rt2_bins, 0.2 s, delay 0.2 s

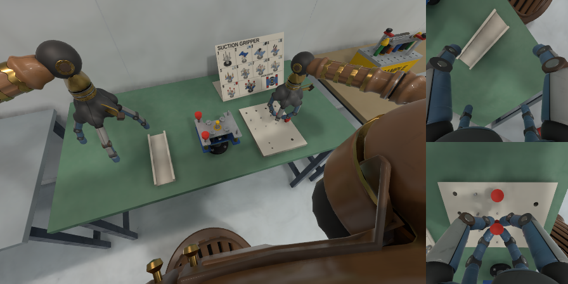R 561 -557 91, 1 0 -100, -67 75 -1, 22, tips 0 -21 178, 21 0 177, 0 20 177, -21 0 177. L 593 167 245, 0 0 -100, -100 6 0, 195, tips 0 110 179, 110 0 179, 0 -110 179, -109 0 179. Camera 103 -27 770, 52 -20 -83, -35 -94 0

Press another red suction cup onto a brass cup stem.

0 133 155 149 128 128 128 244 128 132 125 123 128 124 127 124 124 133 128 124 128 128 128 128 128 128 0 128 128 128 128 128 128 128 128 128 128 128 128
